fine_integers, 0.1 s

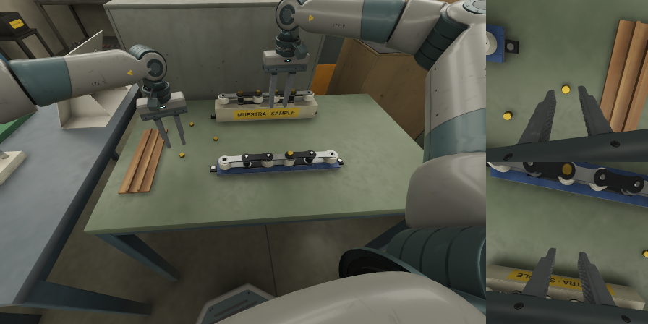R 644 -361 166, 0 0 -100, 26 97 0, 38. L 662 17 86, -1 0 -100, 0 100 0, 38. Camera 130 -31 533, 61 -23 -75, -36 -93 0
64371,-36148,16613,4074,31122,17,3807,66233,1655,8646,-21,-31268,-74,3847

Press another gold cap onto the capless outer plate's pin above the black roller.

64372,-36065,16655,4082,31118,8,3807,67466,929,8310,-30,-31410,-5,3847
